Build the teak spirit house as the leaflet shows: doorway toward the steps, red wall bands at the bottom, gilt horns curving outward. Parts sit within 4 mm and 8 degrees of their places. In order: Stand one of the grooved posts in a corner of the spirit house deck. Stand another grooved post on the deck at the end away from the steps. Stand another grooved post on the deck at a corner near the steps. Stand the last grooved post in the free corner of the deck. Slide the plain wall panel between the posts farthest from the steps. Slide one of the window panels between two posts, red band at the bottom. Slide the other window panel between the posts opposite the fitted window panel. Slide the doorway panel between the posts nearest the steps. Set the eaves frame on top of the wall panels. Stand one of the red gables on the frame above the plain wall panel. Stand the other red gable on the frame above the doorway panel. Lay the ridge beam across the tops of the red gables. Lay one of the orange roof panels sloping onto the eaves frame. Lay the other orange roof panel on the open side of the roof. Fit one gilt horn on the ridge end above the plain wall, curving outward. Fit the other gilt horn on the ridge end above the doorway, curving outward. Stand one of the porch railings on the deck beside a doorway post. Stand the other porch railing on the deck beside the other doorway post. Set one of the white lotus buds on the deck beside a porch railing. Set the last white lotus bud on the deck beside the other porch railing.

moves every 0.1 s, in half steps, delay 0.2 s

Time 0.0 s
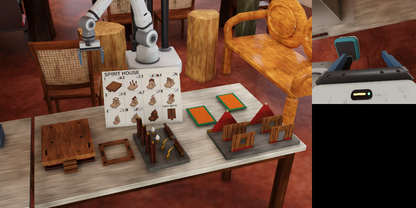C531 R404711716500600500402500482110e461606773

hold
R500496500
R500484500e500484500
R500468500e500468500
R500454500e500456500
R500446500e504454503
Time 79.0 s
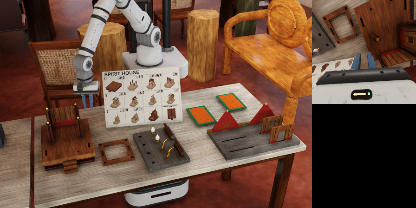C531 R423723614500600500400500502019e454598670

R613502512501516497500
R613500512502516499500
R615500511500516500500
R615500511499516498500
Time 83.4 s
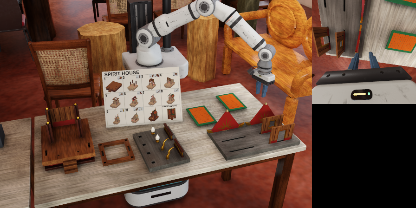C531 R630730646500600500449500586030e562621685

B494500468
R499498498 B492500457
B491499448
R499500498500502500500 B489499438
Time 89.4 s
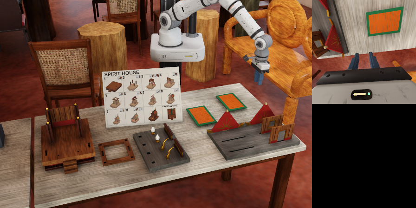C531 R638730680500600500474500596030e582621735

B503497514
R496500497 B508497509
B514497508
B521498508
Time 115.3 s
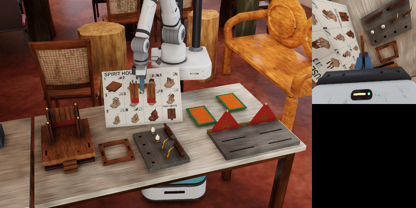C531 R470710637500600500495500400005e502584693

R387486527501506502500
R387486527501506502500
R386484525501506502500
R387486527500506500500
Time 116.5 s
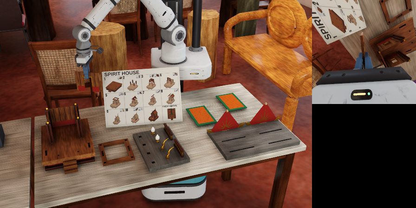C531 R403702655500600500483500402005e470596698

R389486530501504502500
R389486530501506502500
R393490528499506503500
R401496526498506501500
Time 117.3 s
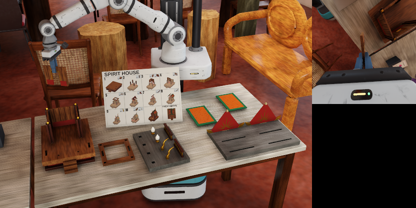C531 R362702666501600500476500403005e446618700

hold
hold
hold
B499500503
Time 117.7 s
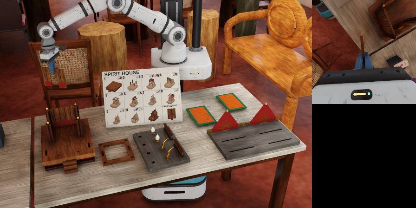C531 R362702666500600500476500403005e446618700

B498500510
B496500519
B494500530
R501500497 B492500540
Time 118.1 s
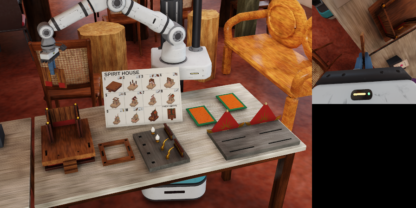C531 R363702666500600500477500403005e446618700

B491500550
R502500499 B489500561
R502498499 B488500572
R502498499 B486500580
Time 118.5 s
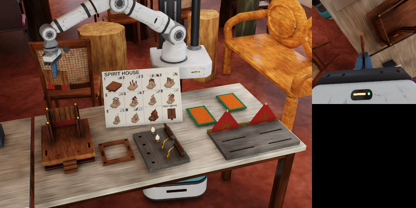C531 R370703656500600500485500401005e450618697

R501500497 B485500589
B484500598
B483500604
R502498499 B481499611
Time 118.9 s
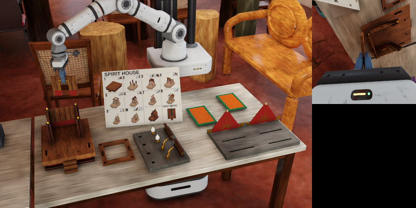C531 R386703638500600500501500400005e458619692

B481500618
B482501624
R505498497 B480499632
B479498635
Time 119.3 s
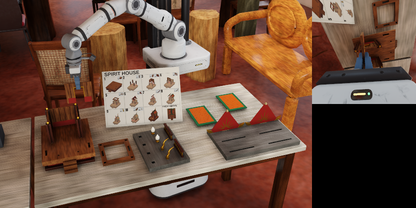C531 R410702620500600500522500402005e469618687

B480501636
R506498499 B480501637
B477497639
B479500637
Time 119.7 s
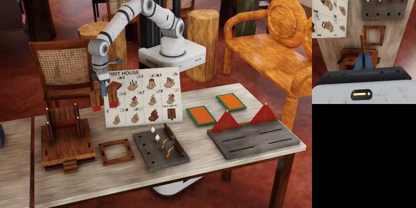C531 R445702604499600500545500411005e485618684

B482504630
B480500631
B478498632
B483504619
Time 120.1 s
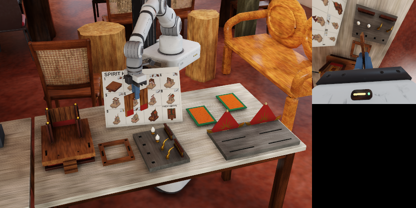C531 R487702596499600500569501428005e501618684

B484505618
B481500615
B482502609
R490502499 B486507595
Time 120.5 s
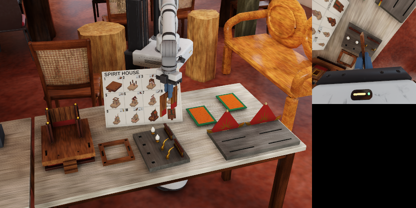C531 R518702598499600500582501443005e515618688

B485505590
B485504584
R485504492 B488507574
B489508567
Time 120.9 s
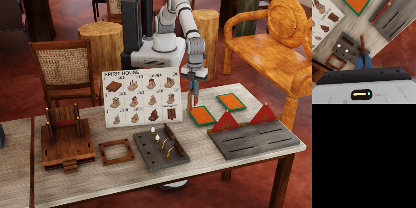C531 R541703604500600500590500457005e525618693

B488506561
B491507553
B494509540
R506498503
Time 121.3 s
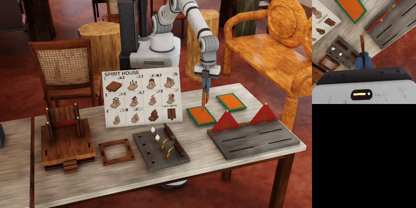C531 R555703610500600500594500467005e531618697

R496500497 B494508515
R490502494 B493508500
B490509486
R501498502 B487509469
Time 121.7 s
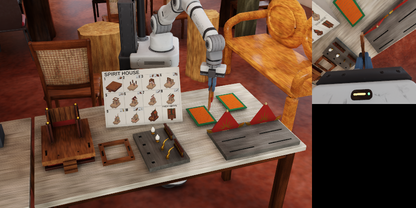C531 R559703612500600500595500469005e532619698

R496500500500502500500 B484509455
R493498499 B481508444
B479507434
R497500499 B478507425
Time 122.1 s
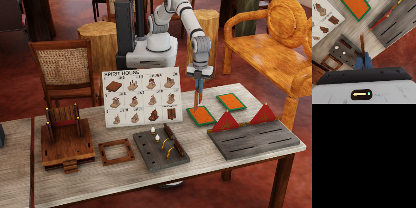C531 R536702608499600500591500460005e518618696

B476507415
R497500499 B474507407
B475505405
B475503401
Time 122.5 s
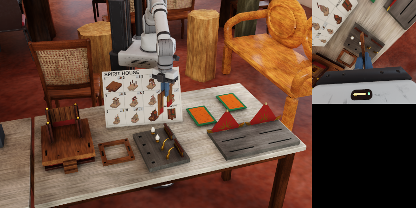C531 R486702605500600500580500441005e491619694

R502504495500500500500 B473506398
B473506398
R497492506 B477502402
B478503401
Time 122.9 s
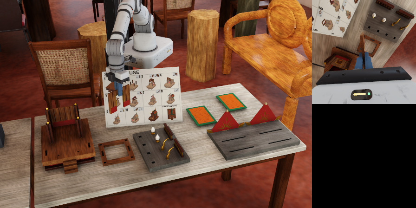C531 R438701612500600499566499425005e459618699

B474508416
R501486518 B476505427
B480500436
B482503441
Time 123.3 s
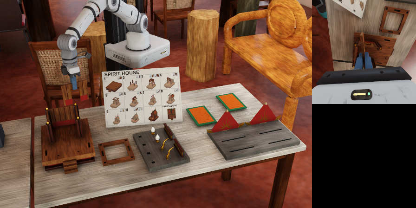C531 R387700632499600498545499411005e429618710

R504498503 B484506452
R506484511 B490503458
B494503461
B495505473
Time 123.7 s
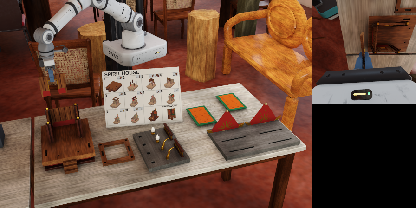C531 R360701647499600499532499405005e412618720

R504492507 B498505482
R504494503 B503504490
R502506492 B509505492
B517505493
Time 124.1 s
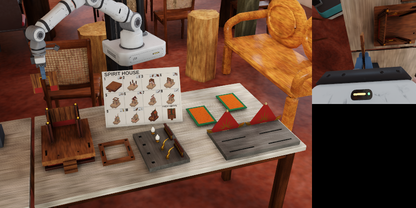C531 R353702651500600499528500404005e408618722

B525504493
B533504492
B540503491
B545503490
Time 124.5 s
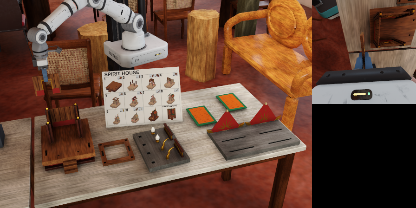C531 R360702642500600500529500404005e414618714

B549502489
B552502489
B553501489
B552501489
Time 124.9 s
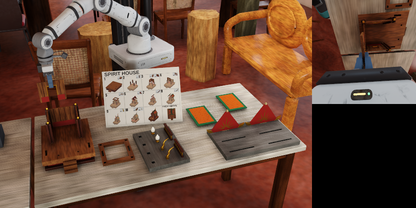C531 R372702623500600500529500404005e425618697

B549501489
B546500489
B541500490
B535500490
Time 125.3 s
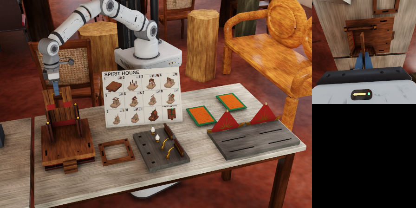C531 R382702608500600500529500404005e436618680

B527500490
B519500490
B510500490
hold
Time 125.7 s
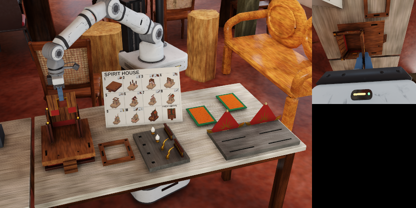C531 R388703598500600500529500404005e442618670

hold
hold
hold
hold
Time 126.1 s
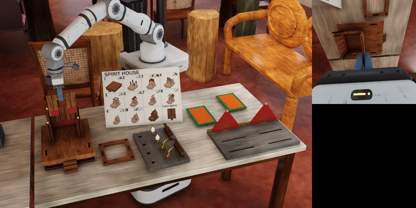C531 R387702599500600500528500404005e442618670

hold
hold
hold
R500502500 B500500500
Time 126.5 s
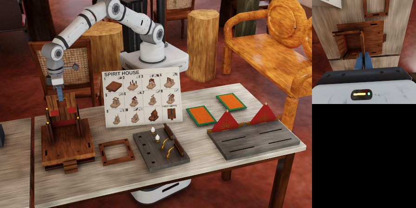C531 R387702599500600500528500404005e442618670

R493512504
R487522505500502500500
R488530504
R492530502
R496520502
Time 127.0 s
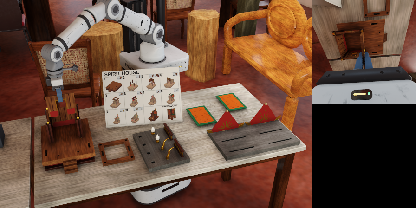C531 R385706599500600500527500404005e440620670

hold
hold
hold
hold
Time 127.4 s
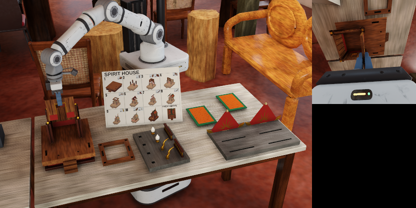C531 R384709600500600500527500404005e440621669

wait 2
R500506500
R500514500
R500518500501500497500
R500516500
R500514500
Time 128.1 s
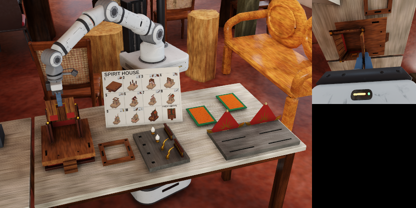C531 R384711600500600500527500404005e439622669

R500512500
hold
R500502500
hold
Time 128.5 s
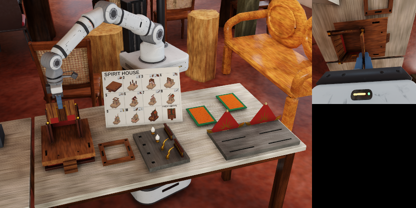C531 R384714600501600500527500404005e439624668

hold
R500522500
R500546500
R500568500
R500578500
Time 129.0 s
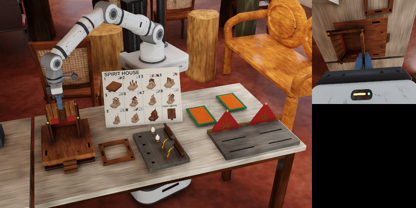C531 R384719600501600500527500404005e438625667

R500582500
R500578500
R500560500
R500540500
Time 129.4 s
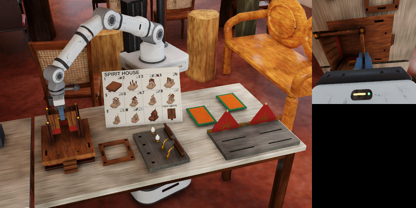C531 R384735600501600500527500404005e436633664

R500518500
hold
hold
R500502500500500500514
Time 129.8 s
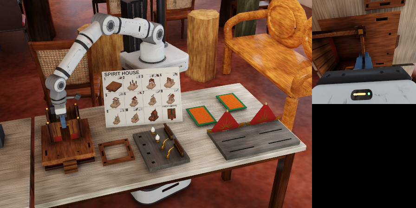C531 R384740600501600500527500404005e435636663

hold
hold
hold
hold
hold
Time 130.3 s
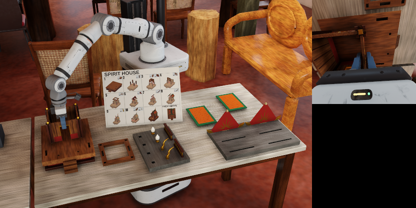C531 R384741599501600500527500404019e435636663

hold
R500478500
R500456500
R501434502
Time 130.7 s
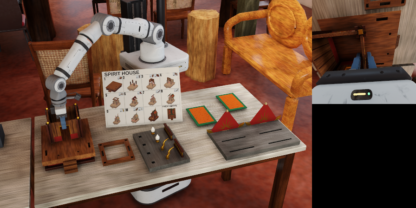C531 R384739599501600500527500404019e435635663

R504430503
R521440505
R545458508
R576478511
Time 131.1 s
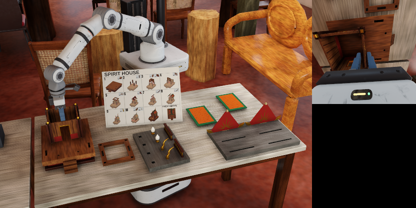C531 R386726600500600500527500404019e438627666

R599496515
R610506518
R612510517500500500529
R607524517
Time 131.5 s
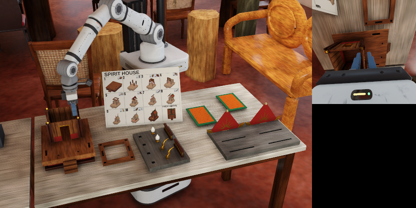C531 R405724603500600500527500404019e448615668

R597546516
R577572513
R560590511
R550600509
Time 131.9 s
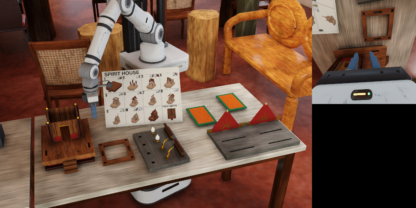C531 R425733606500600500527500404042e457611667

R547602507
R544602506
R543598508
R535580506
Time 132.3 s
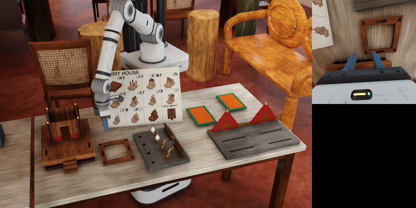C531 R436757608500600500527500404048e458621658

R525556505
R513528502
hold
R500500500
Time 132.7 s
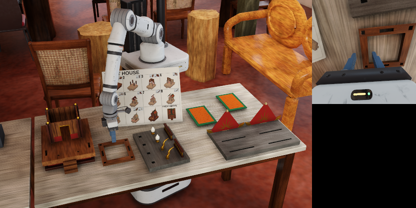C531 R440767608500600500527500404048e459629653

hold
hold
R498512496
R496524493
R496532493
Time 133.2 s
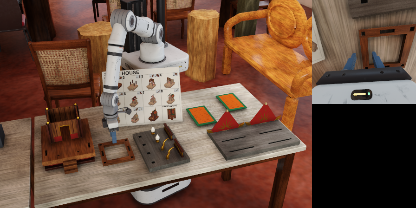C531 R440768608500600500527500404048e459630653

R498528496
R498516501
hold
R500500500
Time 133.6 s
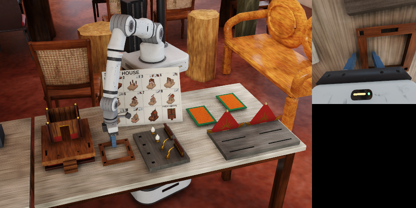C531 R440774607500600500527500404048e458634651

R500500500500500500460
R500500500500500500460
R500500500500500500460
hold
R500500500500500500462
